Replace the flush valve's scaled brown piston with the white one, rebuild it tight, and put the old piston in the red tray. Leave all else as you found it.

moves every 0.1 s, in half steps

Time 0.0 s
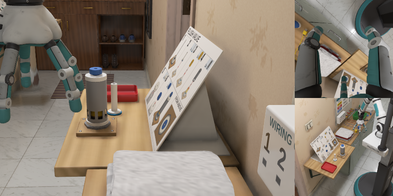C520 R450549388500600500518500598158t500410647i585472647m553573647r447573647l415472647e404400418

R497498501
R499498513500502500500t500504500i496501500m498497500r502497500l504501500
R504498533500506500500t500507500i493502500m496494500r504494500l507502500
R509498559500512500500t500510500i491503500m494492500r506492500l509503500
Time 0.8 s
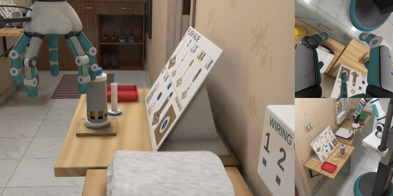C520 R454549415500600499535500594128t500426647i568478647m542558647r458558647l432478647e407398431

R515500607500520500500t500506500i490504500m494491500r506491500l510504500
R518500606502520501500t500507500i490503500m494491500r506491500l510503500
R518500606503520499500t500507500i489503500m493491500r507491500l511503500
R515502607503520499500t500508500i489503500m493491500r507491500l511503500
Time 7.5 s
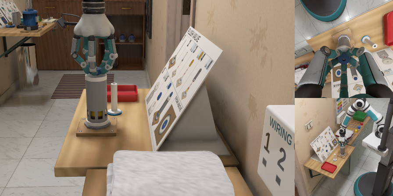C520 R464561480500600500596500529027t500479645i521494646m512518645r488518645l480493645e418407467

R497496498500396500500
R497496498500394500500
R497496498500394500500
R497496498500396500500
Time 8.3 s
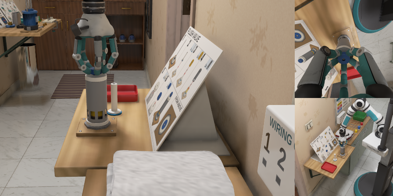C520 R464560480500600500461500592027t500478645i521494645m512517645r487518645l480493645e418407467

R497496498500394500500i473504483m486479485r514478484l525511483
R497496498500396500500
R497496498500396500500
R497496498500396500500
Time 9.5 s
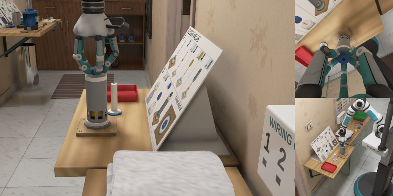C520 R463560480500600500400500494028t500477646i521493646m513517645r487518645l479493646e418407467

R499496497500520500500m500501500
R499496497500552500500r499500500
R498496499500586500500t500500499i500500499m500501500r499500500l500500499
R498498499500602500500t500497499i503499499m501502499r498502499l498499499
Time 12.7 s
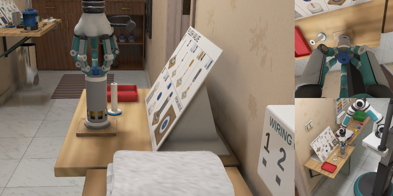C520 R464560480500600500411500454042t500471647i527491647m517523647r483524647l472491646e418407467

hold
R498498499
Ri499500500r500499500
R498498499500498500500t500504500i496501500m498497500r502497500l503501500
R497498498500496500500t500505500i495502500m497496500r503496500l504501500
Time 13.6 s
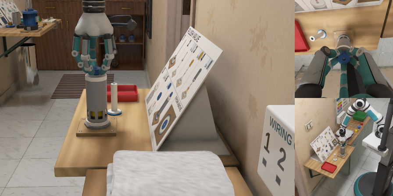C520 R464560480500600500422500437031t500477647i522494648m514519647r486519647l477493647e418407467

R497498498500402500500t500507496i489502494m494492495r506492495l509503495
R497500498500396500500t500512494i483504491m491486491r510487491l515505492
R498498499500396500500t500515492i479506488m489483489r513484489l518507490
R497496498501396498500t500515492i478506487m489483488r513484488l519506489
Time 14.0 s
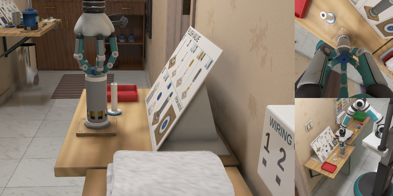C520 R464560479500600500489500401027t500478646i521494646m512518646r487517646l479494645e418407467

R497496498501394498500t500515492m489482488r513483488
R497496498500394500500
R497496498499396502500i478507487
R497496498500396500500
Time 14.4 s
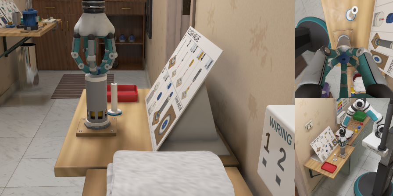C520 R464560479500600500563500423027t500478646i521493646m512518646r488517646l479494645e418407467

R497496498500396500500
R497496498500396500500
R497496498500394500500
R497496498500394500500
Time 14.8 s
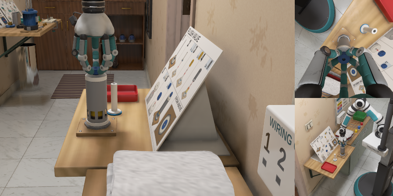C520 R464560480500600500600500491027t500478646i521494646m512518646r488517646l479494645e418407467

R497496498500396500500
R497496498499396502500
R497496498500394500500l519504490
R497496498500394500500
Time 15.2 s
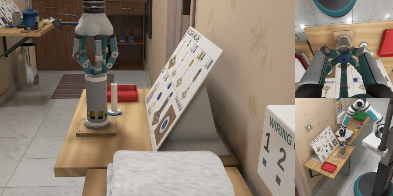C520 R464560480500600500576500565027t500478646i521494646m512518646r487517646l479493645e418407467

R497496498500396500500
R497498498500396500500
R497496498500396500500
R497496498500394500500m491482489
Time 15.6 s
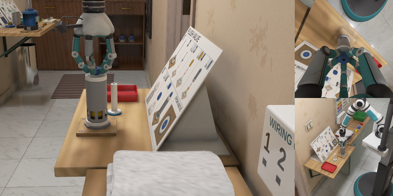C520 R464560480500600500507500600027t500478646i521494646m512518646r487517646l479493645e418407467

R498498496500394500500
R498498496500396500500
R497496498500396500500
R497496498500396500500
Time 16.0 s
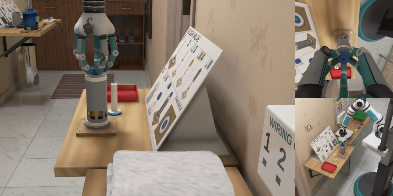C520 R464560480500600500434500575027t500478646i521494646m512518646r487517646l479493645e418407467

R498498496501394498500
R498498496501394498500
R497496498500396500500
R498498499500408500500
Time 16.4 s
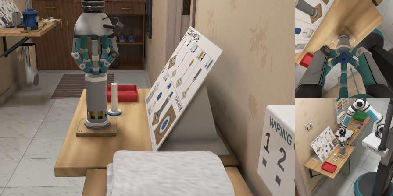C520 R463560480500600500400500507027t500478646i521493646m512517646r487517646l479493645e418407467

R498498499500448500500m491482489r514485489
R498496499500484500500
Rt500513494i483505491m494485492r511488492l515503493
Rt500511494i485505492m495487493r509490493l513502494
hold
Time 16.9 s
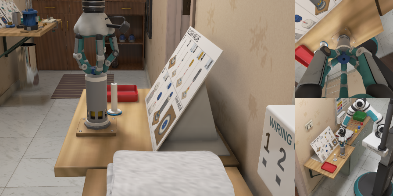C520 R463560480500600500400500492028t500478646i521493646m513517646r488517646l479493646e418407467

Rt500510495i486505493m495488494r508490494l512501494
R498498496500502500500t500505498i493502497m498494498r504496498l506501498
R499498497500504500500t500500501i499500500m499500500r499500500l500501500
R498498499500508500500t500499500i501500500m500501500l499500500
R497498498500514500500r500500499
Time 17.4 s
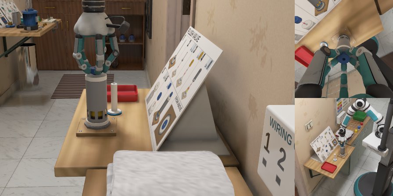C520 R464560480500600500400500495031t500476647i522493647m514519647r487519646l477493646e418407467

R497498498500542500500t500499499i501500499m501500499r500500499l500499499
R498498499500578500500t500498499i502500499m501501499r499501499l499499499
R498498499500600500500t500496500i504499500m502503500r497503500l497498500
R498498499500604500500i503499500r497503500
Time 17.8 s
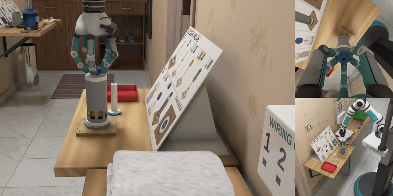C520 R463560480500600500411500545034t500474646i524492646m515520646r486520646l476492645e418407467

R498498499500604500500i503499500
R498498499500604500500m501502500
R497498498498604499500
R498498496498606499500m501502500
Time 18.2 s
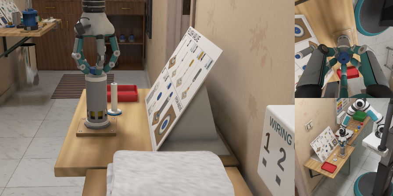C520 R463560479500600500469500595040t500472646i527491646m516522646r484522646l474491646e418407467

R498498499501606498500r499501501l499500501
R498498499501604498500
R497498498500604500500
R498498499500604500500
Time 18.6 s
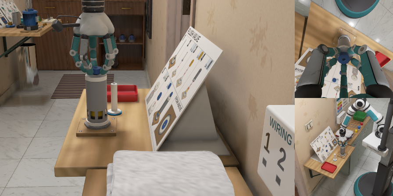C520 R463560479500600500546500589042t500472646i527491646m517524646r483523647l473491647e418406467

R498498499500604500500
R498498499502604501500
R497498498500606500500
R498498496500606500500
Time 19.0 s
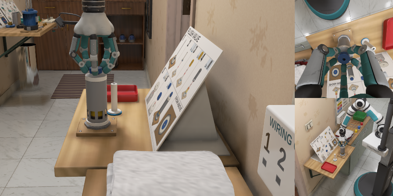C520 R463560479500600500596500529042t500472646i527491646m517524646r483523647l472491647e418407467

R498498499501604498500
R498498499501604498500
R498498499500604500500
R498498499500604500500
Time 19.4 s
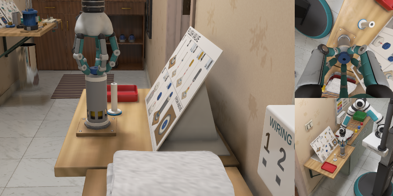C520 R463560479500600500592500461042t500472646i527491646m517524646r483523647l472491647e418407467

R498498499500604500500
R497498498500604500500
R497498498500606500500
R497498498501606498500
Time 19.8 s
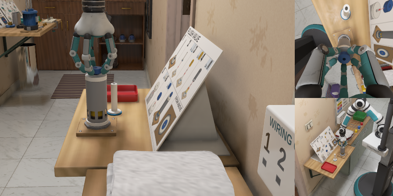C520 R463560479500600500537500407042t500472646i527491646m517524646r483523647l472491647e418407467

R498498499501604498500
R498498499500604500500
R498498499500604500500
R498498499500604500500
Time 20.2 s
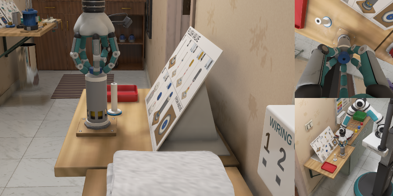C520 R464560480500600500451500413042t500472646i527491646m517524646r483523647l472491647e418407467

R497498498500604500500
R497498498500588500500
R498498499500548500500
hold
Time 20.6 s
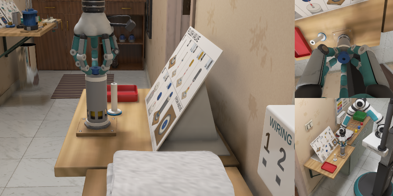C520 R463560480500600500411500455042t500472646i527491646m517524646r483523647l472491647e418407467

hold
R498498499500496500500t500501500r501499500l502500500
R497498498500494500500t500504500i497501500m498497500r503496500l505501500
R497498498500490500500i496501501l505502500
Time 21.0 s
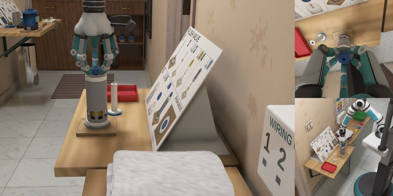C520 R463560480499600500411499455040t500473646i527491646m516523646r484522647l474491647e418407467

R499498497501480498500t500505500i496501500m498497500r503496499l505502499
R499498497501448498500t500505500i495502500m498497501r503496500l505502500
R497498498500414500500i495502500m498497501l501500500
R497498498500398500500t500499500m497496500r500501500
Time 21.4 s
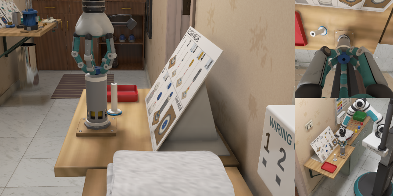C520 R464560480500600500434500425031t500477647i522493647m514520647r486519647l478492648e418406467

R497498498500396500500t500506497i494502497m496494497r505494496l508503496
R497498498500396500500t500511494i487504492m493489493r509488492l516506492
R497498498500394500500t500514493i485505490m492488491r511486491l518507490
R497498498500394500500i484505490m491488491
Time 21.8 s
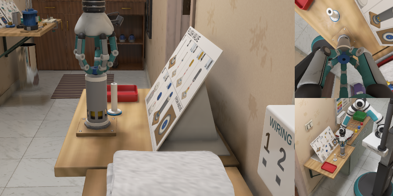C520 R464560480500600500508500400028t500478646i521493646m513518646r487518646l479493647e418407467

R497498498500396500500t500514493i483505490m489487491r511485490l519506489
R497496498500396500500t500515492i481506489m488485490r512483489l520506488
R497496498500396500500i480506489m488485489r512482488l521506488
R497496498500396500500t500515492
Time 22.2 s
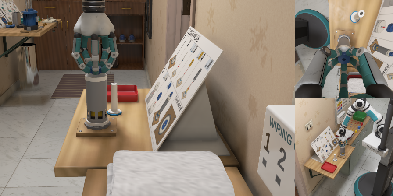C520 R464560480500600500569500428028t500478646i521494646m514518646r487518646l480493646e418407467

R497496498500394500500i480505488m487485489
R498496496500394500500
R498496496500396500500
R497496498500396500500
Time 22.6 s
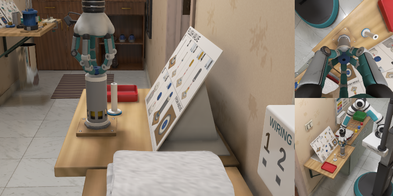C520 R464560480500600500600500509028t500478646i521494646m513518646r487518646l480493646e418407467

R497496498502396501500
R497496498502394501500
R498496499500394500500
R498496499500396500500
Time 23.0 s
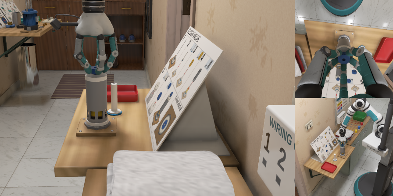C520 R464560480500600500563500578028t500478646i520494645m513518646r487517646l479493646e418407467

R497496498500396500500
R497496498500396500500
R497496498500396500500
R497496498500394500500
